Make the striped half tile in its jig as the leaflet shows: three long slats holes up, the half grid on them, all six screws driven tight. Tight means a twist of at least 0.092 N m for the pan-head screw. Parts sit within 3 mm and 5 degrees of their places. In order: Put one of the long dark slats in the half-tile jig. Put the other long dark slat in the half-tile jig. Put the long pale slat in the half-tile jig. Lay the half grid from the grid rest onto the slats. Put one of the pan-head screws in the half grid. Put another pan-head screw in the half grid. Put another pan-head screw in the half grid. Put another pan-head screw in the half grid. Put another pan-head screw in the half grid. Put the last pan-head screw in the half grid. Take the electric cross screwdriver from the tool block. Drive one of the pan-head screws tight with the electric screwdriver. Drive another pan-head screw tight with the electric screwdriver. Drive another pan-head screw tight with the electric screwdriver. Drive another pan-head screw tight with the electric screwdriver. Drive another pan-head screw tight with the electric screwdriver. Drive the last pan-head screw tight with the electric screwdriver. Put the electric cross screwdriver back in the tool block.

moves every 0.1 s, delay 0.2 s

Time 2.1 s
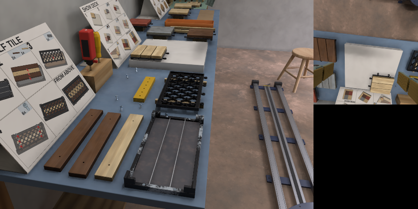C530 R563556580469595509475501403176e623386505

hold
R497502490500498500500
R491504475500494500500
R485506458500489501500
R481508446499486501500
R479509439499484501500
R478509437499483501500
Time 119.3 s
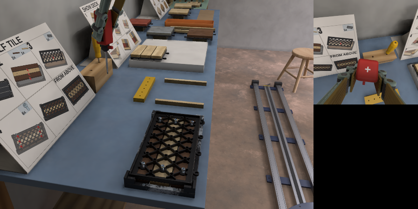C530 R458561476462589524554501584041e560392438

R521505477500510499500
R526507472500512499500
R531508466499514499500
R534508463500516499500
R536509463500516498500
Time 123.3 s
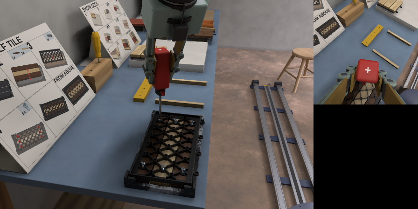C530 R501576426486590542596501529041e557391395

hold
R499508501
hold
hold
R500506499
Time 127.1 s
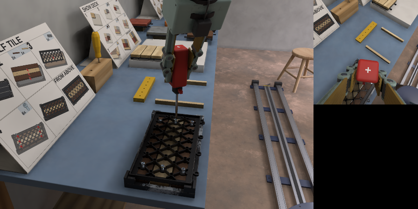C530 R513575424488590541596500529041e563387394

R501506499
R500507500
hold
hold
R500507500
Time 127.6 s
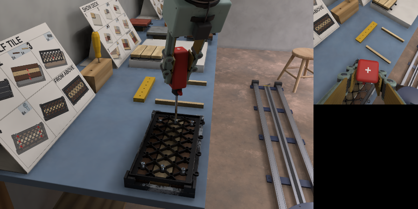C530 R513575424488590542596500529041e562388394

hold
R500507500
R500507500
hold
R500507500
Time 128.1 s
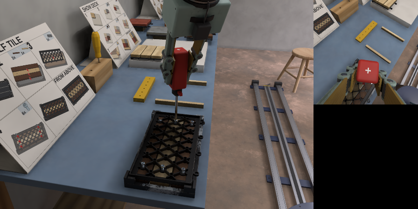C530 R513576424488590541596500529041e561388394

hold
hold
R500506500
R500506500
R500506500
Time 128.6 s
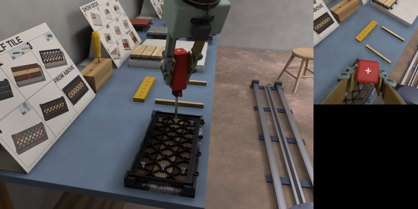C530 R513576424488590541596500529041e561388394

hold
R500506500
hold
hold
R500505500
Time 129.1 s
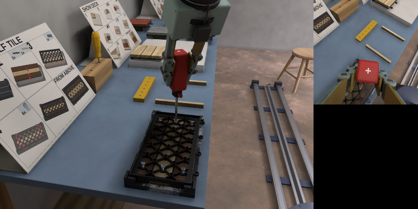C530 R513577424488590541596500529041e561389394

R500505500
hold
R500505500
hold
hold
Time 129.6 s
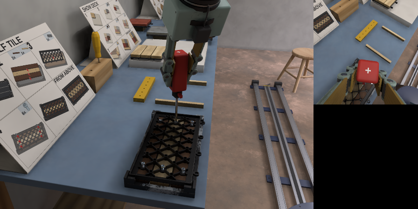C530 R513578424488590541596499529041e560389394

R500506500
hold
hold
hold
hold
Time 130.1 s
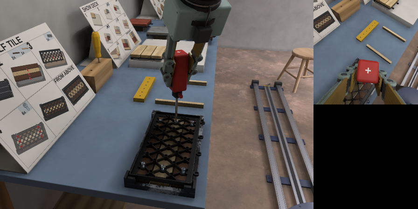C530 R513578424487590541595499531041e560389394

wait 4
R500502500
R500500500499501500500
R500499500499496500500
R501497500499491500500
R507488499
R514480497500501500500
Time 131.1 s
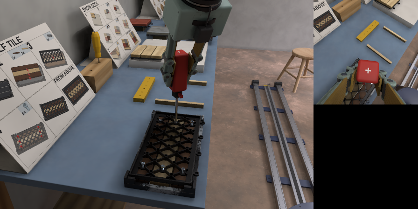C530 R513578424486590540594500534041e561388395

R522485495500506500500
R527497495500508499500
R520501497500507499500
R511500499
R504501500
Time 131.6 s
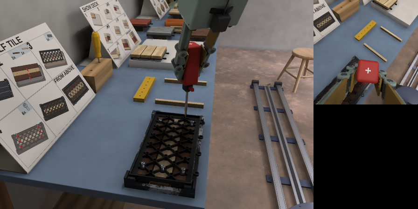C530 R522572422485591539595501532041e568382394

R501501500500501499500
hold
hold
R501501499
R502504498501500499500
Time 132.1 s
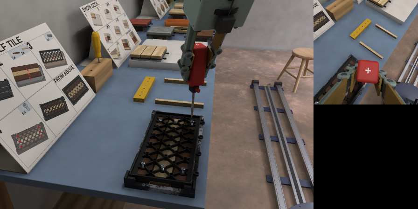C530 R525572422488591540596500529041e568382393

R501505498
R500506499
R501505500
R500505500
R501505500
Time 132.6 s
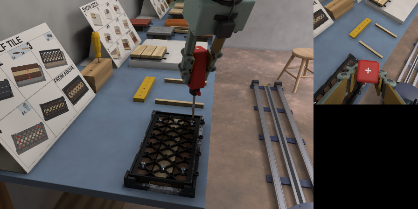C530 R525575421489590541596499529041e566384392

R500506500
R501506500
R501507501
hold
R500507501
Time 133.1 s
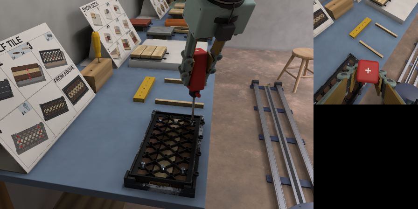C530 R525576421488590541596500529041e565385391

hold
hold
R500507500
hold
hold
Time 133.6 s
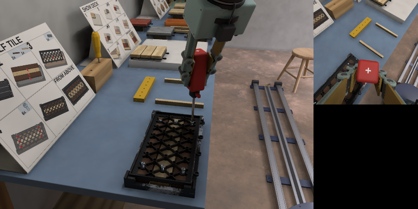C530 R525576421488590541596500529041e565385391

R501507501
hold
hold
hold
R500506500
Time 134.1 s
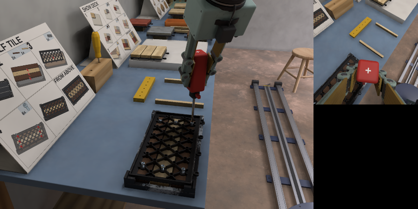C530 R525577421488590541596500529041e564386391

hold
hold
R500505501
R501505501
R501505501
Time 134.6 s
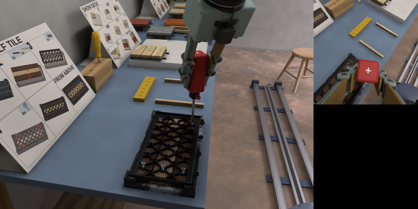C530 R525577421488590541596499529041e563386391

R500505500
R500505500
hold
R501506501
hold
